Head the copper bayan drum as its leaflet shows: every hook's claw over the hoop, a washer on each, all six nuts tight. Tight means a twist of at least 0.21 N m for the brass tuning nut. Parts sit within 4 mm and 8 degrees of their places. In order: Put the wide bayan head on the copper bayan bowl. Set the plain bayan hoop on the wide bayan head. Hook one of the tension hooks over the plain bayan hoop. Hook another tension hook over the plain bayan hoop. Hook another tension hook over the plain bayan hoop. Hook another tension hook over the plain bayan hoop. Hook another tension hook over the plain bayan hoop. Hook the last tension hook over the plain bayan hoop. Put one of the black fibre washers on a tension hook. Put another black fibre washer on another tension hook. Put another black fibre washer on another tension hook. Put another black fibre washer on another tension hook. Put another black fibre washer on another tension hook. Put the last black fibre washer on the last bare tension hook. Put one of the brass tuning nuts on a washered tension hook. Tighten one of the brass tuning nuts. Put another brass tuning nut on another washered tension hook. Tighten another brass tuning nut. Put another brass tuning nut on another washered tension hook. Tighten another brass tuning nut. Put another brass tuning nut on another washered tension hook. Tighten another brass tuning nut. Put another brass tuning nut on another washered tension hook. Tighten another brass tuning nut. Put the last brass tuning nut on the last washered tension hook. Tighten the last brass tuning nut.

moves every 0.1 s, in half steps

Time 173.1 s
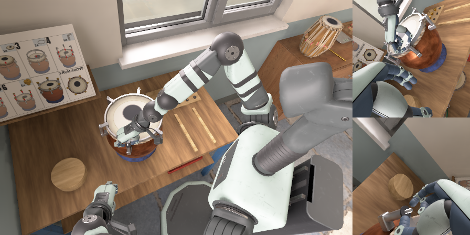C556 R478686335500600500405500470012t514522590i514556592m505536558r492535551e549592369 L474671281502600500509500400043t513488605i520433605m505433605r492466555e506625198

Rm500500505r500499504
Rm500500503r500499503
R504488501
R504468501m500500501r500500501
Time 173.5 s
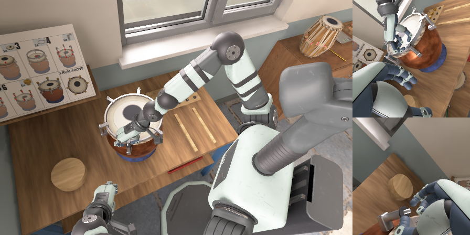C556 R478684335500600500405500470012t514522591i514557591m505536562r492534555e550591369 L474671281502600500509500400043t513488605i520433605m505433605r492466555e506625198

R506446507t500499500i500501500r500500501
R509430518
R521438548
R538466589
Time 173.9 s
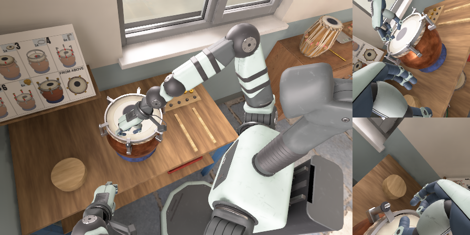C556 R481672342499600500405499470013t514522591i514558592m505536562r492534555e559586372 L474671281502600501509500400043t513488605i520433605m505433605r492466555e506625198

R549488617
R551494625
R551494625e569512573
R553494623e569518567
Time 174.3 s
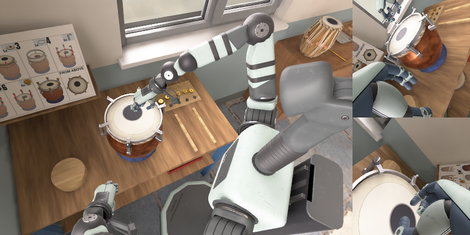C556 R491671370499600499405499470013t514521591i514558592m505536562r492534555e574586388 L474671281502600500509500400043t513488605i520433605m505433605r492466555e506625198

R553494623e568520557
R553494625e566522547
R552498627e558524541
R551506623e549528537
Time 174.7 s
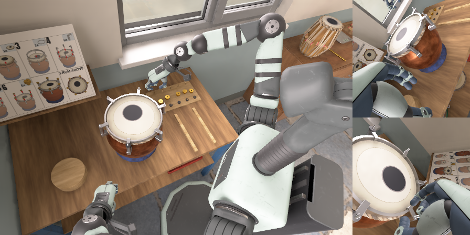C556 R502671397499600500405499470013t514521591i514558592m505536562r492534555e589591399 L474671281502600501509500400043t513488605i520433605m505433605r492466555e506625198

R547526618
R543552609
R536580590
R528604567500502500500
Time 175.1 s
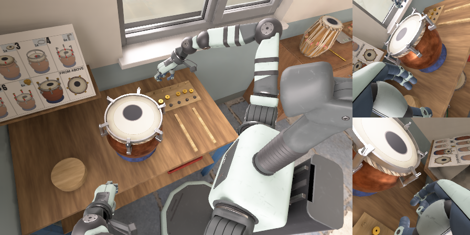C556 R511684419500600500405500470013t514521591i514558592m505536562r492534555e594600408 L474671281502600500509500400043t513488605i520433605m505433605r492466555e506625198

R518620547
R512628530
R509626520
R508624516e465580532
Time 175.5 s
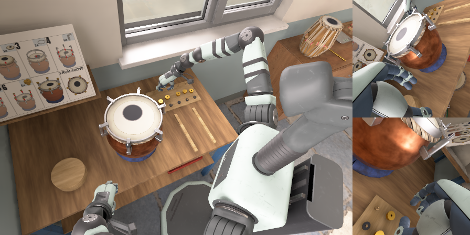C556 R513712425500600500404500470013t514521591i514558592m505536562r492534555e587614416 L474671281502600500509500400043t513488605i520433605m505433605r492466555e506625198

R508616514
R505602513
R504586509
R503572505
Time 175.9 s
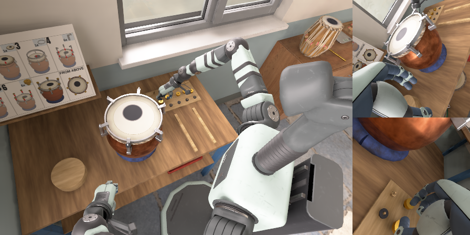C556 R514734428500600500404500470013t514521591i514558592m505536562r492534555e580630420 L474671282502600500509500400043t513488605i520433605m505433605r492466555e506625198

R502558501
R502544499
R501526498
R501510498
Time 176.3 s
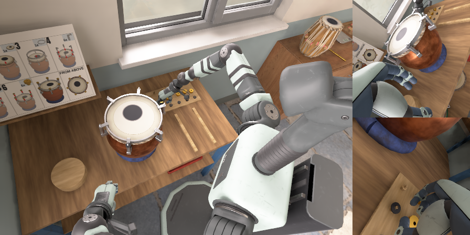C556 R515743428500600500404500470013t514521591i514558592m505536562r492534555e576638420 L474671282502600500509500400043t513488605i520433605m505433605r492466555e506625198

hold
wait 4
R501496498
hold
hold
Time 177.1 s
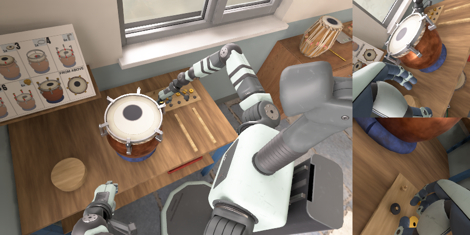C556 R515742428500600500404500471013t514521591i514558592m505536562r492534555e576638420 L474671281502600500509500400043t513488605i520433605m505433605r492466555e506625198

hold
R496508493
R493518487
R493524489
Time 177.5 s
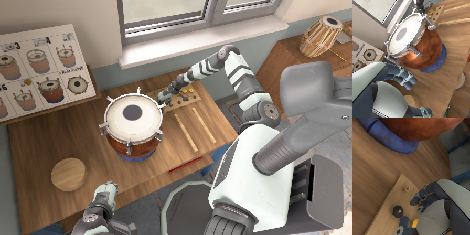C556 R513745427500600500404500471013t514521591i514558592m505536562r492534555e574639420 L474671281502600500509500400043t513488605i520433605m505433605r492466555e506625198

R496524491
R498522494
R501516498
hold
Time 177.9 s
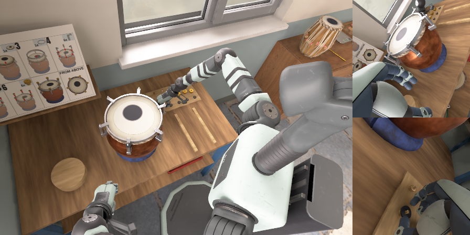C556 R513749426500600500404500470013t514521591i514558592m505536562r492534555e572643420 L474671281502600500509500400043t513488605i520433605m505433605r492466555e506625198

hold
Rt500502500i500498500
Rt501505500i501495500
R502500499
Ri500495500
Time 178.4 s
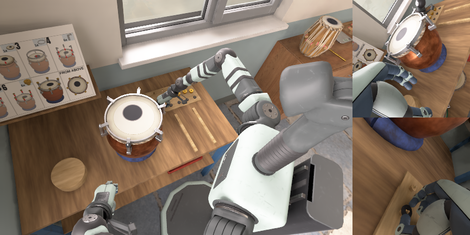C556 R513749426500600500404500470007t515525591i515554592m505536562r492534555e572644420 L474671281502600500509500400043t513488605i520433605m505433605r492466555e506625198

Rt500501500i500495500
Rt500498499i500499499
Rt500501498i501497498m500500499r500500499
Rt500502498m500500497r500500497
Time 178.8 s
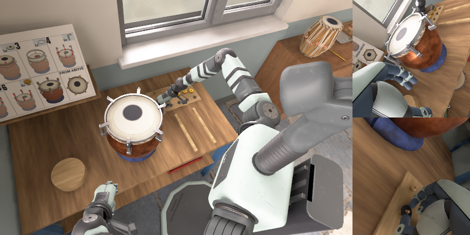C556 R513749426500600500404500470007t515524590i515551591m505536561r492534555e572644420 L474671281502600500509500400043t513488605i520433605m505433605r492467555e506625198

Rt500504499i500496499
Rm500500497
Rm500500497r500500498
Rr500500498
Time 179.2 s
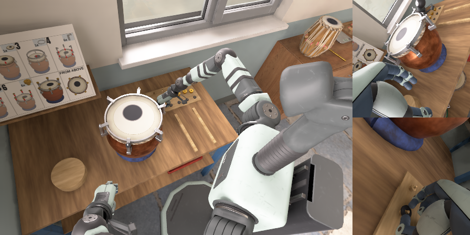C556 R513749426500600500404500470007t514525591i515551591m505536557r492534552e572644420 L474671281502600500509500400043t513488605i520433605m505433605r492466555e506625198

Rm500500497r500500498
hold
Rr500501498
hold
R502500499m500501499
hold
Rr499501499
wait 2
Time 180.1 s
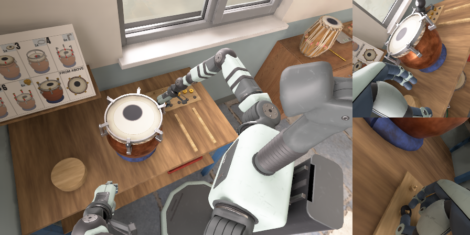C556 R513749426500600500404500470007t514525591i515551591m505537554r491536548e572644420 L474671281502600500509500400043t513488605i520433605m505433605r492466555e506625198

R502484499
R502466499
R501452498
R501442498
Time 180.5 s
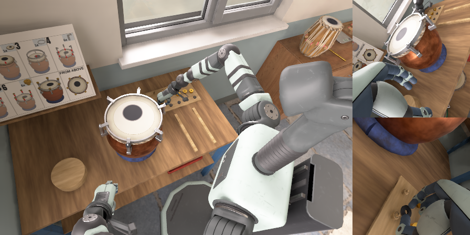C556 R513742426500600500404500471007t514525591i515551591m505537554r491536548e574638420 L474671282502600500509500400043t513488605i520433605m505433605r492466555e506625198

R502432499500498500500e523454500
R502424499500496500500e531450498
R504408499500496500500t500503499i500497499m500500501r501500501
R502390499500494500500m500500502r501499502
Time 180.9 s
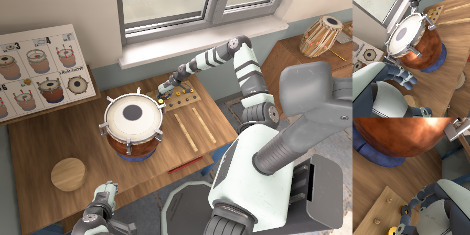C556 R513724426499600500405499468007t514525591i515551592m505537555r491536549e581627419 L474671282502600500509500400043t513488605i520433605m505433605r492466555e506625198

R501374498499494498500
R501368498499494498500
R501364496500494500500
R498366492500494500500t501504498i501496498
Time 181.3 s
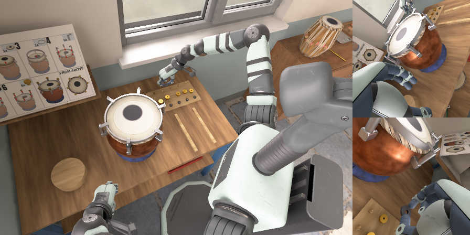C556 R513695425499600500407499464007t514525591i515551592m505537556r492535550e589610414 L474671281502600500509500400043t513488605i520433605m505433605r492466555e506625198

R482370478499492498500
R465384460499492498500t501505498i501495498m500500499r500501499
R442412436500492500500t500504498i500496498
R425442416500492500500t500503499i500497499e450476474
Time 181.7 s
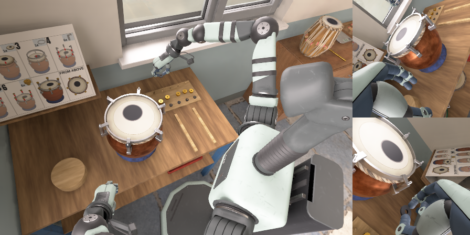C556 R503673415500600500409500459007t515525591i515551592m505537555r492536549e589598406 L474671281502600500509500400043t513488605i520433605m505433605r492466555e506625198

R416474406499492498500m500500501r500500501e432488476
R411494403500492500500e419496474
R410506401501494502500r500499501e414504471
R410508401501494502500
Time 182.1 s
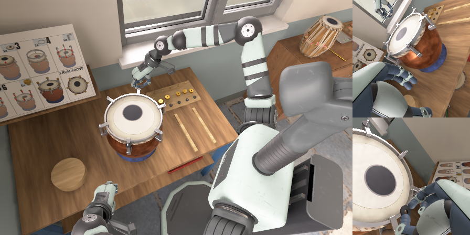C556 R483672394500600500411501454007t514525591i515551592m505537556r492535550e573597400 L474671281502600500509500400043t513488605i520433605m505433605r492466555e506625198

R412508401500494500500i501496498
R412506401498494501500t501504498
R416506406499494502500i501495498r500500499
R419508411501494502500t501505498m500500499
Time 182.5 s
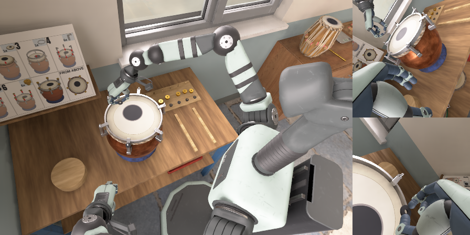C556 R463674373501600500414500450007t515525591i515551592m505537556r492535550e554600389 L474671281502600500509500400043t513488605i520433605m505433605r492466555e506625198

R427506420501496502500t500505498r500501498
R439506431501496502500m500500498
R451506445
R462510456498498501500t500503499i500497498m500499500r500500501
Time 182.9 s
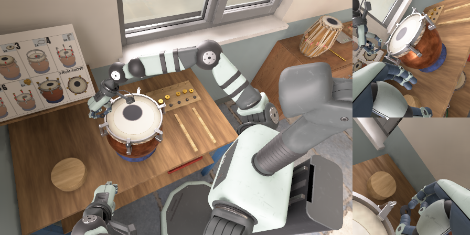C556 R450675358500600500415501447007t514525591i515551592m505537555r492536548e541606378 L474671281502600500509500400043t513488605i520433605m505433605r492467555e506625198

R474516472m500500501
R488520485m500500502r500499502
R497512495501500502500
hold
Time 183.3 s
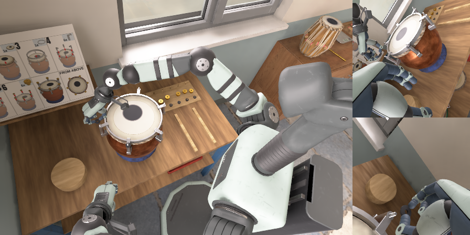C556 R447679355500600500415500447007t514525591i515551592m505537556r492535550e536611375 L474671281502600500509500400043t513488605i520433605m505433605r492466555e506625198

hold
hold
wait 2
R505498503
hold
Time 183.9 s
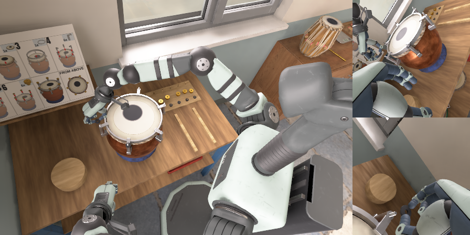C556 R447679355500600500415500447007t514525591i515551592m505537556r492535550e536610375 L474671281502600500509500400043t513488605i520433605m505433605r492466555e506625198

hold
hold
R506500500
R510500499
R512502499
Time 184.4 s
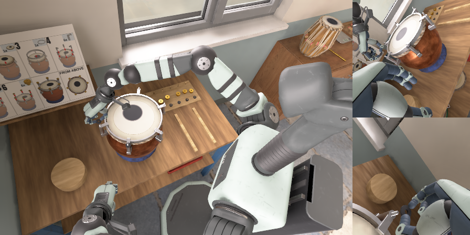C556 R448679355500600500415500447007t514525591i515551592m505537556r492535550e537610375 L474671281502600500509500400043t513488605i520433605m505433605r492466555e506625198

R512502497
R512506497
R512506499
R510506499
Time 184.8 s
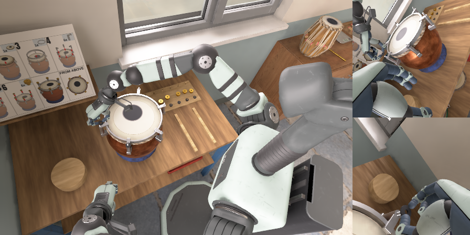C556 R450681354500600500415500447007t514525591i515551592m505537556r492535550e538609376 L474671281502600500509500400043t513488605i520433605m505433605r492466555e506625198

R504506501
R498508501
R496506501
R498504501
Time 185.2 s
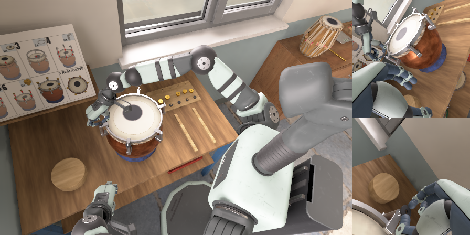C556 R449682354500600500415500447007t514525591i515551592m505537556r492535550e537610376 L474671281502600500509500400043t513488605i520433605m505433605r492466555e506625198

R501502502
R501502502
hold
R500502500
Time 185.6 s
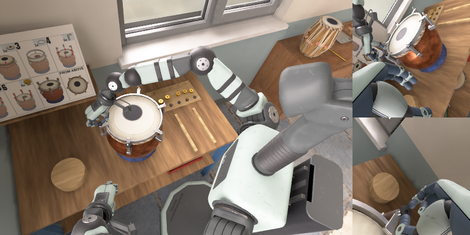C556 R448683354500600500415500447007t514525591i515551592m505537556r492535550e537611376 L474671281502600500509500400043t513488605i520433605m505433605r492466555e506625198

R500504500
R502506501
R504508501
R504508501
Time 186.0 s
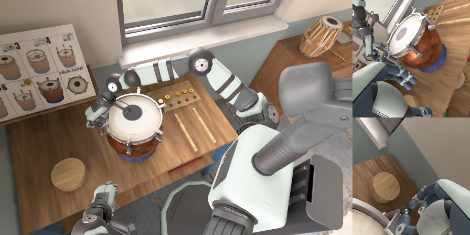C556 R448685354500600500415500447007t514525591i515551592m505537556r492535550e536612376 L474671281502600500509500400043t513488605i520433605m505433605r492466555e506625198

R504508501
R504508501
R504506501
hold
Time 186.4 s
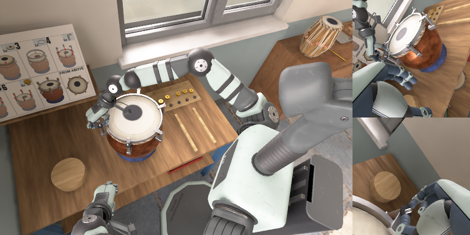C556 R448686354500600500415500447007t514525591i515551592m505537556r492535550e536612376 L474671281502600500509500400043t513488605i520433605m505433605r492466555e506625198

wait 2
Rt500501499i500498499
Rt500499500i500499500
Ri500501500
hold
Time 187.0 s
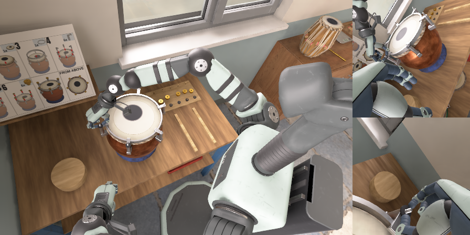C556 R448686354500600500415500447008t514524591i515551592m505537556r492535550e536612376 L474671281502600500509500400043t513488605i520433605m505433605r492466555e506625198

Rt500498500i500502500
Rt500497500i500504500m500500501r500500501
Rt500498500m500499503r500499503
Rt500500499i499503500m500499504r500499504
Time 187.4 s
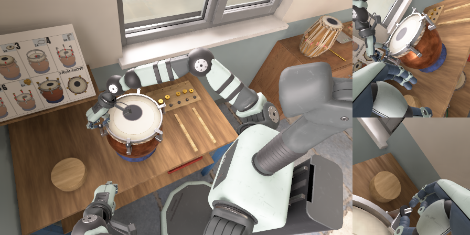C556 R448686354500600500415500447012t514521591i515555592m505537557r492534551e536612376 L474671281502600500509500400043t513488605i520433605m505433605r492466555e506625198

R502488501t500501500m500500504
R502468501m500500503r500500502
R507446504t500499500i500502500
R516430512500498500500r500500501
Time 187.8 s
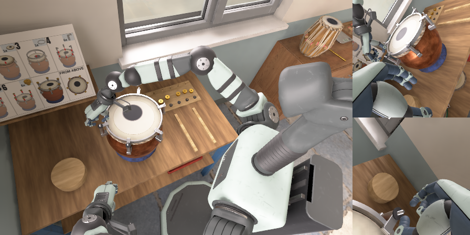C556 R448680355500600500415500447012t514522591i514556592m505536562r492534555e537609376 L474671281502600500509500400043t513488605i520433605m505433605r492466555e506625198

R536438534500496500500
R565464566500496500500
R587486589500494500500e570470569
R593494596500494500500
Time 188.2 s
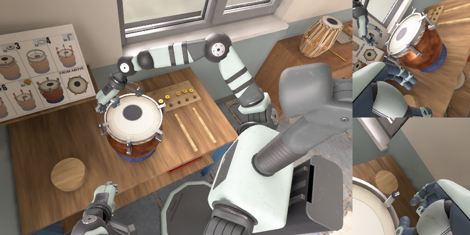C556 R460671367500600500417500444013t514521590i514558592m505536562r492534555e549601385 L474671281502600501509500400043t513488605i520433605m505433605r492466555e506625198

R593496596500494500500
R593494594500494500500
R593494594500494500500
R593494596499494498500
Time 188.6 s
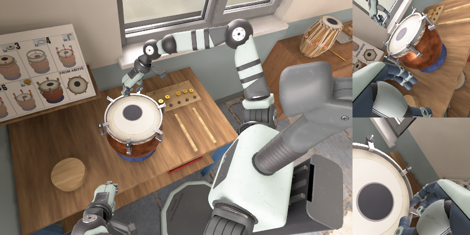C556 R480671388499600500419499441013t514521590i514558592m505536562r492534555e567597397 L474671281502600501509500400043t513488605i520433605m505433605r492466555e506625198

R595496595499492498500
R593496596500492500500
R591502596500494500500
R590512592499494498500
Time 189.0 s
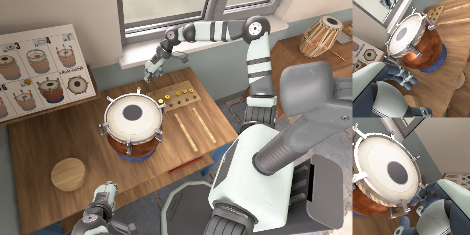C556 R500670409499600500423499437013t514521590i514558592m505536562r492534555e582598404 L474671281502600500509500400043t513488605i520433605m505433605r492466555e506625198

R585534588499494498500
R576560579500492500500
R562588564502492499500e509546535
R546608548502492499500
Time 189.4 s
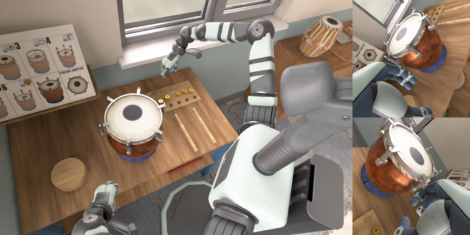C556 R516683426499600500426499432013t514521590i514558592m505536562r492534555e589604411 L474671281502600500509500400043t513488605i520433605m505433605r492466555e506625198

R531620533500494500500
R522624521500494500500
R516624514500494500500
R514620513500494500500
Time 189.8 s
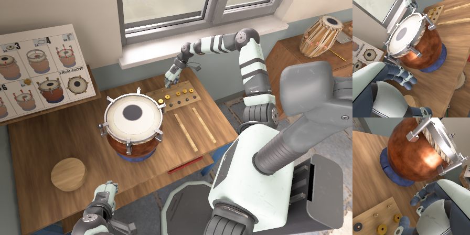C556 R522710432500600499430500429013t514521590i514558592m505536562r492534555e583619417 L474671282502600500509500400043t513488605i520433605m505433605r492466555e506625198

R513612511
R513598509502496501500
R510584508
R507570504
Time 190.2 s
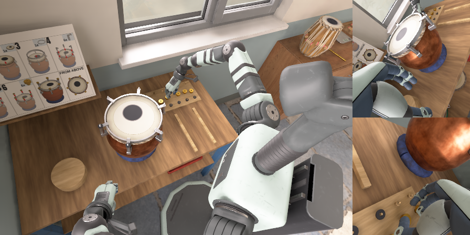C556 R524733435500600500432500426013t514521590i514558592m505536562r492534555e577636420 L474671282502600500509500400043t513488605i520433605m505433605r492466555e506625198

R504556501
R499542498
R499526498
hold
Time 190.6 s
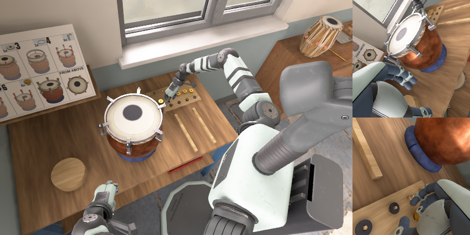C556 R525743435500600500432500426013t514521590i514558592m505536562r492534555e575644420 L474671282502600500509500400043t513488605i520433605m505433605r492466555e506625198

hold
hold
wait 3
R501498496
hold
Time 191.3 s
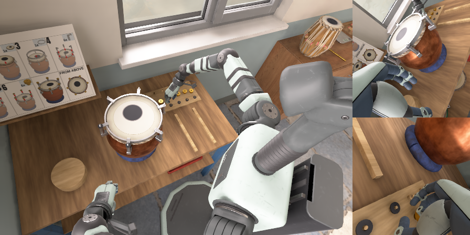C556 R525743435500600500432500426013t514521590i514558592m505536562r492534555e575644421 L474671282502600500509500400043t513488605i520433605m505433605r492466555e506625198

R499498498
hold
hold
R504506491498500501500
R505516486
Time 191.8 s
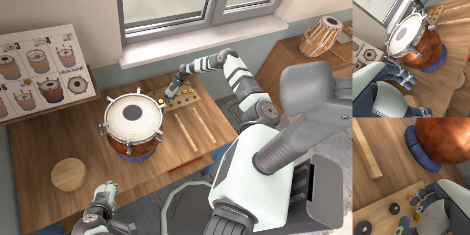C556 R524743434500600500432500426013t514521590i514558592m505536562r492534555e575645420 L474671281502600500509500400043t513488605i520433605m505433605r492466555e506625198

R505522486
R503522489
R502520493
R501514498
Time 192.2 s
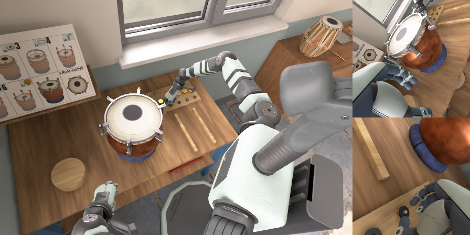C556 R525748432500600499432499426013t514521590i514558592m505536562r492534555e574648420 L474671281502600500509500400043t513488605i520433605m505433605r492466555e506625198

R501508498
hold
hold
Rt500501500i500498500
Rt500505500i500495500
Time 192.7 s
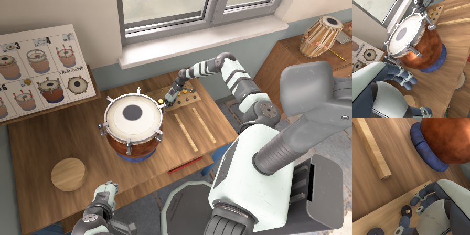C556 R525749432500600499432499426013t514521590i514557592m505536562r492534555e574649420 L474671281502600500509500400043t513488605i520433605m505433605r492466555e506625198

hold
Ri501495500
Ri501495500
Rt500497500i501495500
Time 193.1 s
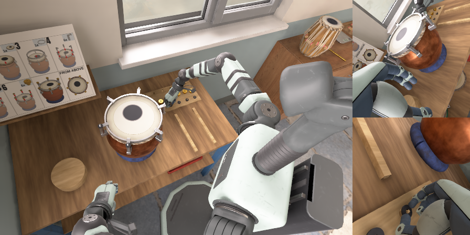C556 R525749432500600499432499426007t514525591i515552592m505536562r492534555e574649420 L474671281502600500509500400043t513488605i520433605m505433605r492466555e506625198

Rt500499499i500498498
Rt500502498i500497497m500500498r500500498
Rm500500497
Rt501504499i501496499r500500497
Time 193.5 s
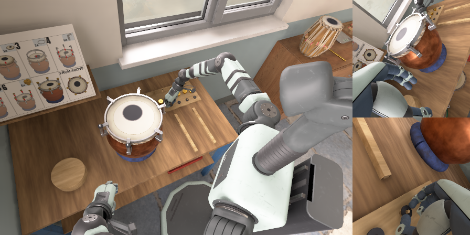C556 R525749432500600499432499426007t514525590i515552591m505536560r492534554e574649420 L474671281502600500509500400043t513488605i520433605m505433605r492466555e506625198

Rm500500497
Rt500503499m500500497r500500498
Rr500500498
R502496499
